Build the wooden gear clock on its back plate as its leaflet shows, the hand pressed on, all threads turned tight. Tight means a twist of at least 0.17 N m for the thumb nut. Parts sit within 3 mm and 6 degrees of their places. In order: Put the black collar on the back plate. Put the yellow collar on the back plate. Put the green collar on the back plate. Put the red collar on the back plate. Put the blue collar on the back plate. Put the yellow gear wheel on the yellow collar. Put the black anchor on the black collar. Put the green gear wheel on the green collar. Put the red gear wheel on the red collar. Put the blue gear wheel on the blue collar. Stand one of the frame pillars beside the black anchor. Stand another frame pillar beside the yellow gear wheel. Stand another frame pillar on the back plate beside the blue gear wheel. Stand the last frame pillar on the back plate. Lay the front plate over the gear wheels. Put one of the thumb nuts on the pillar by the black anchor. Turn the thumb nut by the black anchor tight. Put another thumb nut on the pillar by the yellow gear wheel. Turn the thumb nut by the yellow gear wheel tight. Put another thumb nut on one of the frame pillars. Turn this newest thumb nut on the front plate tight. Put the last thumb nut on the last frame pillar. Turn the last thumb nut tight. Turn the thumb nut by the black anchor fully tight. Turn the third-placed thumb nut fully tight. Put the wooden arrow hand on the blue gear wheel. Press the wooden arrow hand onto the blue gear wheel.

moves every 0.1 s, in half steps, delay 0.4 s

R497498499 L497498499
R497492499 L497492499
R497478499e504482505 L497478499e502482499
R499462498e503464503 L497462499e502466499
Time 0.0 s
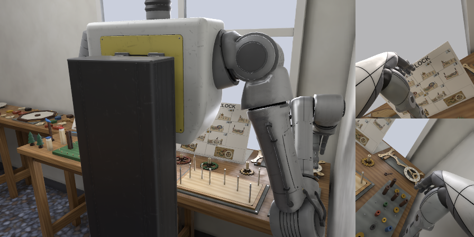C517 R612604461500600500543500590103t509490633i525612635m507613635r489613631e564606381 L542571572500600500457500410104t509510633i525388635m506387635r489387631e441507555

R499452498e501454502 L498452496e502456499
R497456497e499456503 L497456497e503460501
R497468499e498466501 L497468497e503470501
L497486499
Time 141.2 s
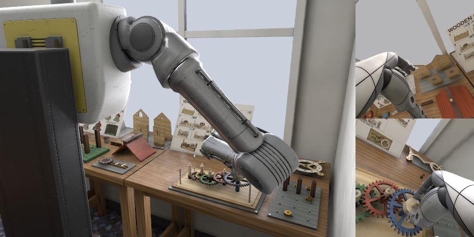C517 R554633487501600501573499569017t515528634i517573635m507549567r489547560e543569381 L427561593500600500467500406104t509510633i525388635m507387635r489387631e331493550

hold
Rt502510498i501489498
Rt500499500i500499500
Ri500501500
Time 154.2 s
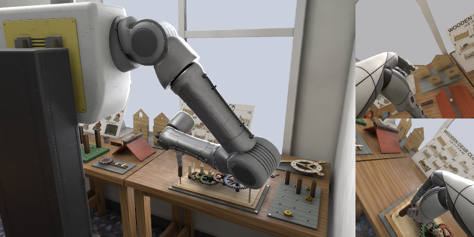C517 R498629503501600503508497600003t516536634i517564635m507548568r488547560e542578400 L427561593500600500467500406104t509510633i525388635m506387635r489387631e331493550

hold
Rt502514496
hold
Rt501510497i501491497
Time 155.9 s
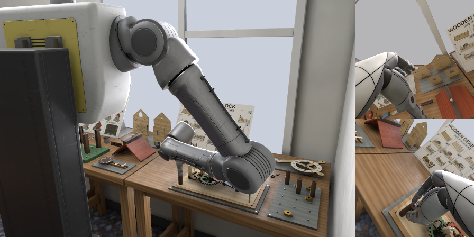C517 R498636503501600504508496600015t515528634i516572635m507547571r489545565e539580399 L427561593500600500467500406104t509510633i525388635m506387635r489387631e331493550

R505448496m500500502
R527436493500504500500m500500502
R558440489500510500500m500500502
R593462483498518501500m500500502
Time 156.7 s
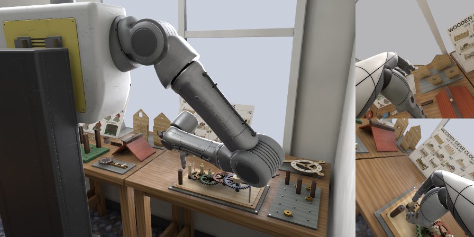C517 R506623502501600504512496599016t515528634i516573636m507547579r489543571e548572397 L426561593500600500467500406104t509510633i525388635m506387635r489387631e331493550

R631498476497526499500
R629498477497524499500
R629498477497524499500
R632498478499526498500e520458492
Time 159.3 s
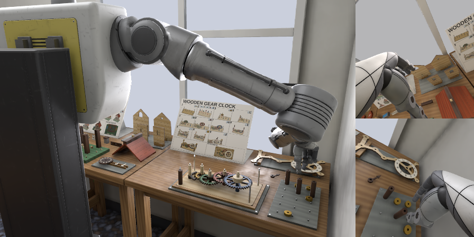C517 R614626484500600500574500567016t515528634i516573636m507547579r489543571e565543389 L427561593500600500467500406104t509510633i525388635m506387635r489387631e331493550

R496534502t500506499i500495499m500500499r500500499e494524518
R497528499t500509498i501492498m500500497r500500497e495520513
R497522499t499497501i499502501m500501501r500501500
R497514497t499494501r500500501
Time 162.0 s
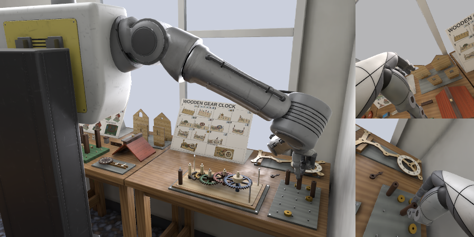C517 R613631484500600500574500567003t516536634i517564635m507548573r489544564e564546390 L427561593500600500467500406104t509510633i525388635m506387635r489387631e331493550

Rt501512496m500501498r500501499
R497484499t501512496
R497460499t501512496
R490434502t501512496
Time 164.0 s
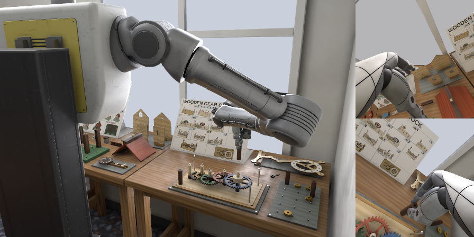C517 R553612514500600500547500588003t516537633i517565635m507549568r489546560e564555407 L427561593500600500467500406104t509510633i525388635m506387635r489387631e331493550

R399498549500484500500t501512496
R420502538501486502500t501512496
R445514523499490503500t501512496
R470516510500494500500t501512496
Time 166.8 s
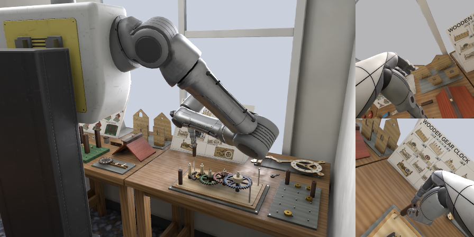C517 R514618532499600501525499597003t516537633i517565635m507549568r489546560e551572429 L427561593500600500467500406104t509510633i525388635m506387635r489387631e331493550

R499510498t501512496
R499516498501500502500t501512496
R501522497499500503500t501512497
R501524497t501512497
R499524498t501512496
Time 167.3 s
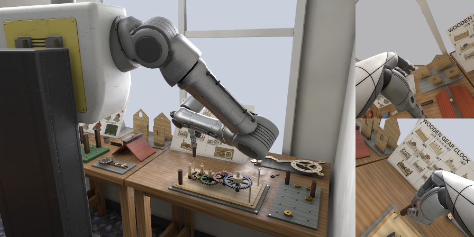C517 R514618532499600501525499597003t516537633i517565635m507549568r489546560e551572429 L427561593500600500467500406104t509510633i525388635m506387635r489387631e331493550

R499526498t501512496
R499528498t501512496
R499538498t501512496e491508499
R498544496t501512496
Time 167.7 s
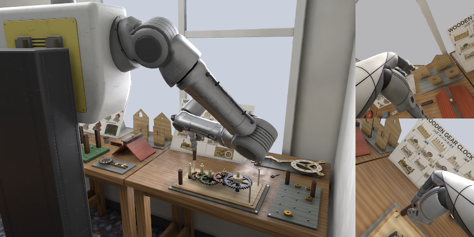C517 R514624532498600500525500597003t516537634i517564635m507549568r489546560e550574428 L427561593500600500467500406104t509510633i525388635m507387635r489387631e331493550

R499542498t501512496
R499534498t501512496
R499520498t501512496
Rt501512496
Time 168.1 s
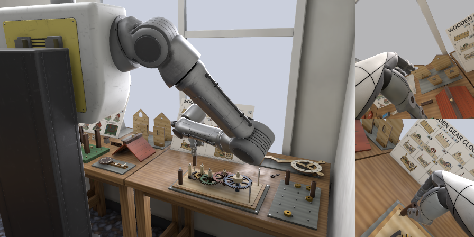C517 R514631532498600500525500597003t516537634i517564635m507549568r489546560e548576427 L427561593500600500467500406104t509510633i525388635m507387635r489387631e331493550

Rt501512496
Rt501512496
Rt500509497i501491497
Rt500503499i500497499
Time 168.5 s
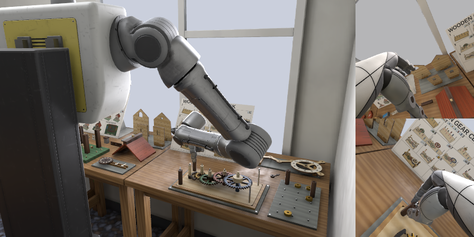C517 R514636532498600501525500597003t516537633i517564635m507549568r489546560e546577427 L427561593500600500467500406104t509510633i525388635m506387635r489387631e331493550

Rt500499500i500501500
hold
Ri500501500
Rt500499500i500501500
Rt500497500i500503500
Rt499492500i500508500m500499503r500499503
Rt499492500m500499504r500498506
Rm499498508r500498508
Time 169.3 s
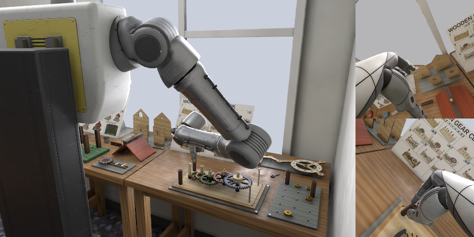C517 R514636532498600501525500597006t516535634i517567635m507549568r489546560e546577427 L427561593500600500467500406104t509510633i525388635m506387635r489387631e331493550

Ri499502501m499499508r500498507
Rt500499501r500499505
R499494498i500501500m500499503r500500503
R499472498m500500502
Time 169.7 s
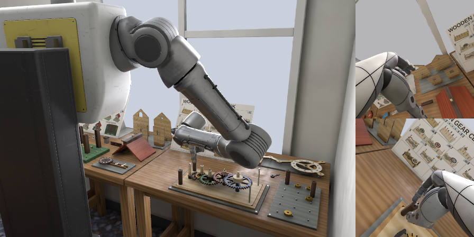C517 R514636532498600501525500597018t515527634i517574635m507547574r489544567e546577427 L427561593500600500467500406104t509510633i525388635m507387635r489387631e331493550

R505448496m500500502r500500501
R524434490500504500500m500501502
R551436481500508500500
R583460470499514498500e542458470
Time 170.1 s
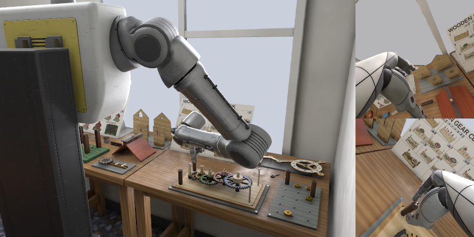C517 R514633532498600501525500597019t514526634i517576635m507546579r489544571e546577427 L427561593500600500467500406104t509510633i525388635m507387635r489387631e331493550

R610484463499520498500e541456457
R622496460499522498500e536458450
R624498459499522498500e530460453
R623500457499522498500e527460456
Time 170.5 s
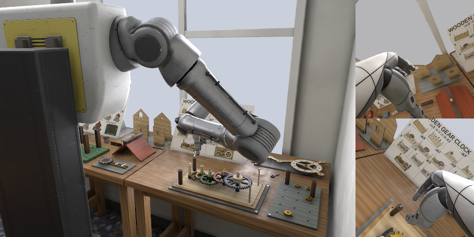C517 R524623529498600501530500595019t514526635i517576635m507547580r489543571e553570423 L426561593500600500467500406104t509510633i525388635m506387635r489387631e331493550

R623500457499522498500
R623498457499522498500
R623498457499522498500
R621498458499522498500
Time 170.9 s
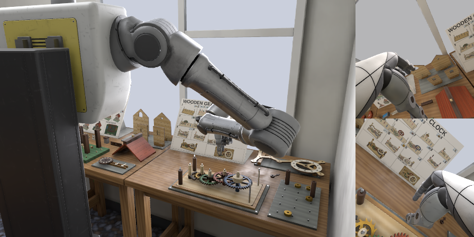C517 R549623521499600500545500589019t514526635i517576635m507547580r489543571e560562412 L427561593500600500467500406104t509510633i525388635m506387635r489387631e331493550

R622498460499522498500e516466482
R621498458500522500500e517466489
R619496459500522500500e514472492
R609498461501520497500e510480498
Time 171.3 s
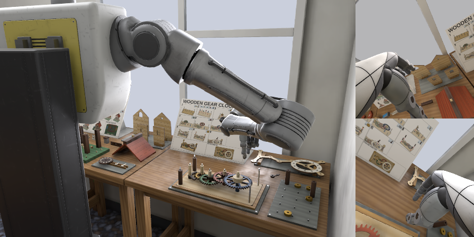C517 R578623512499600500559501580019t514526635i517576635m507547580r489543571e564554405 L427561593500600500467500406104t509510633i525388635m506387635r489387631e331493550

R595498467501518497500e506488504
R568510476499512498500
R540520486499508498500
R515516494
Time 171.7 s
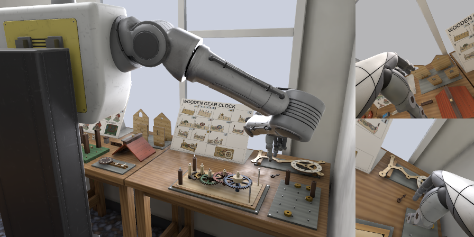C517 R599623505499600500569501572019t514526635i517576635m507547580r489543571e567547402 L427561593500600500467500406104t509510633i525388635m506387635r489387631e331493550

hold
hold
hold
hold
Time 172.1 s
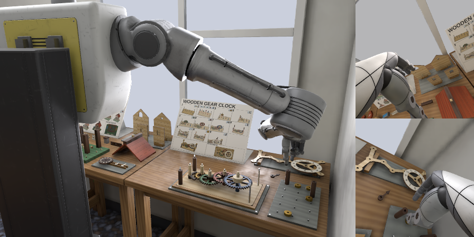C517 R610626502499600500574501567019t514526635i517576635m507547580r489543571e567548403 L427561593500600500467500406104t509510633i525388635m506387635r489387631e331493550

hold
hold
R496496500
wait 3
R497518499t501504500i500498501
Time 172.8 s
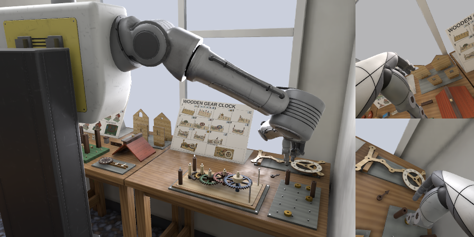C517 R610626502500600500574500567019t514526635i517576635m507547580r489543571e567548403 L427561593500600500467500406104t509510633i525388635m506387635r489387631e331493550

R496538502i500497501
R496546502i499496500
R498536501t501505499i500495499
R497530499t500500499i499498500
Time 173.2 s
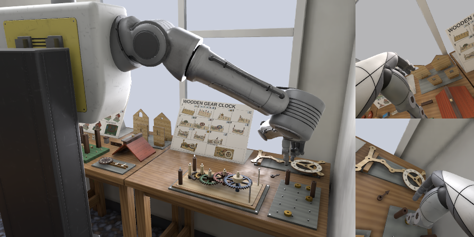C517 R610627502500600500574500567018t515527635i517576635m507547580r489543571e566549404 L427561593500600500467500406104t509510633i525388635m506387635r489387631e331493550

R497522497t500499500i500499500
R497512497
hold
R497498499
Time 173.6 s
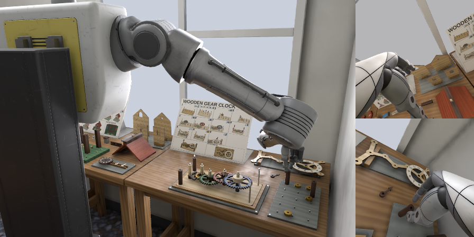C517 R610635503499600500574501567011t516532634i517571635m507547580r489543571e564555406 L427561593500600500467500406104t509510633i525388635m506387635r489387631e331493550

hold
Rt500502500i500498500
Rt501505500i500495500
Ri500495500
Rt501505500i500494500
Rt500501500i500498500
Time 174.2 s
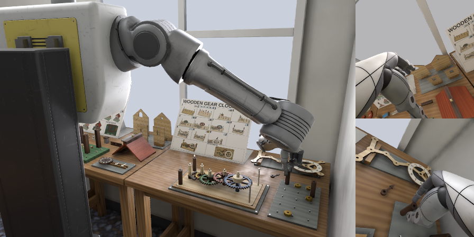C517 R609637503500600500574500567013t515529634i517571636m507547580r489543571e563556406 L427561593500600500467500406104t509510633i525388635m506387635r489387631e331493550

Rt500505499i501494499m500500499r500500499
Rt501510497i502489496m500500496r500500497
Rt501514496i502486495
R497496499t501514495m500500496r500500497
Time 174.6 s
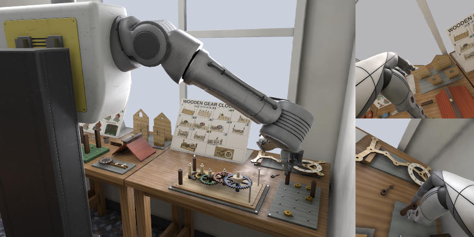C517 R609637503500600500574500567006t516534634i517566636m507547580r489543571e563556406 L427561593500600500467500406104t509510633i525388635m506387635r489387631e331493550

R497490499t501515496i502487496m500500497r500500497
R497480499t501514496m500500497r500500497
R497468499t501514496m500500497r500500497
R497462499t501513496m500500497r500501497
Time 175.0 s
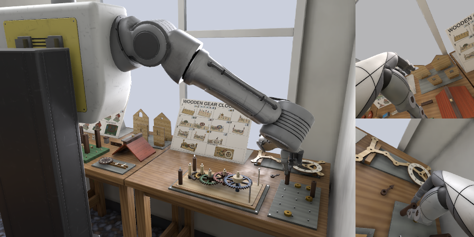C517 R609637503500600500574500567003t516536634i517563635m507547577r489543568e563556406 L427561593500600500467500406104t509510633i525388635m506387635r489387631e331493550

R499462498t501513496m500500497r500501497
R497468499t501513496i502487495m500500497r500501497
R497480499t501512496i502488496m500500497
Rt501512496m500500497r500501498
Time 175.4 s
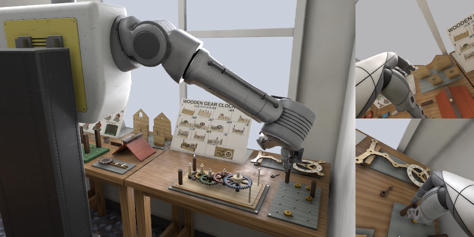C517 R609633503500600500574500567003t516536634i517564635m507548573r489543565e564553405 L427561593500600500467500406104t509510633i525388635m506387635r489387631e331493550

Rt501513496i502487496m500501498
Rt501514496m500501498r500502499
R499492498t501514496i502487495
R499470498t501514496
